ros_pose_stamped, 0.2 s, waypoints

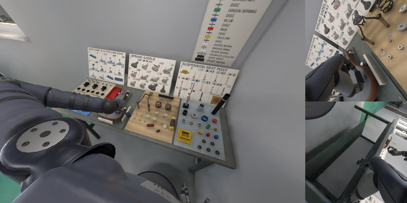R 229 -164 702, 95 -2 -30, -5 98 -22, 96, tips 15 -12 123, 21 106 124, 4 106 125, -13 107 122, -28 104 102. L 355 458 875, -8 33 -94, -97 -24 0, 20, tips 15 -23 124, 14 -71 125, 6 -45 63, -10 -42 56, -22 -42 51. Head 32 49. Camera 117 41 1448, 56 35 -75, 52 -85 0
right_pose: {position: {x: 0.2293, y: -0.1636, z: 0.7024}, orientation: {x: -0.083, y: 0.801, z: -0.074, w: 0.588}}
right_gripper: {position: 0.0960}
right_thumb: {thumb_x: 0.0150, thumb_y: -0.0121, thumb_z: 0.1231}
right_index: {index_x: 0.0211, index_y: 0.1057, index_z: 0.1242}
right_middle: {middle_x: 0.0040, middle_y: 0.1063, middle_z: 0.1253}
right_ring: {ring_x: -0.0125, ring_y: 0.1067, ring_z: 0.1216}
right_little: {little_x: -0.0281, little_y: 0.1044, little_z: 0.1022}
left_pose: {position: {x: 0.3551, y: 0.4577, z: 0.8750}, orientation: {x: -0.775, y: 0.607, z: 0.135, w: 0.109}}
left_gripper: {position: 0.0201}
left_thumb: {thumb_x: 0.0152, thumb_y: -0.0227, thumb_z: 0.1242}
left_index: {index_x: 0.0142, index_y: -0.0708, index_z: 0.1250}
left_middle: {middle_x: 0.0065, middle_y: -0.0448, middle_z: 0.0628}
left_ring: {ring_x: -0.0104, ring_y: -0.0422, ring_z: 0.0563}
left_little: {little_x: -0.0219, little_y: -0.0422, little_z: 0.0514}
head: {pan: 0.551, tilt: 0.849}

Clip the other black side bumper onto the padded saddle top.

right_pose: {position: {x: 0.2294, y: -0.1637, z: 0.7022}, orientation: {x: -0.084, y: 0.801, z: -0.074, w: 0.588}}
right_thumb: {thumb_x: 0.0149, thumb_y: -0.0120, thumb_z: 0.1231}
right_ring: {ring_x: -0.0126, ring_y: 0.1067, ring_z: 0.1216}
left_pose: {position: {x: 0.3547, y: 0.4562, z: 0.8658}, orientation: {x: -0.770, y: 0.616, z: 0.133, w: 0.100}}
left_gripper: {position: 0.0046}
left_thumb: {thumb_x: 0.0191, thumb_y: -0.0602, thumb_z: 0.1099}
left_index: {index_x: 0.0213, index_y: -0.0350, index_z: 0.1102}
left_middle: {middle_x: 0.0065, middle_y: -0.0448, middle_z: 0.0627}
left_ring: {ring_x: -0.0104, ring_y: -0.0432, ring_z: 0.0553}
left_little: {little_x: -0.0213, little_y: -0.0418, little_z: 0.0516}
